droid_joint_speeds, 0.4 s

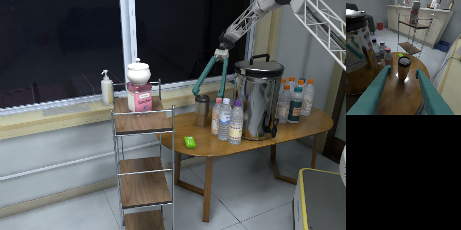R joints 40 51 78 40 85 -139, 866 -340 168, 10 76 -64, 99 -13 0, 125. Torso joints 126. Camera 537 1238 737, 30 -87 -40, -95 -33 0

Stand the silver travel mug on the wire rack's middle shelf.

[-0.11, 0.02, 0.22, 0.09, -0.23, -0.10, 0.47, 0.000]
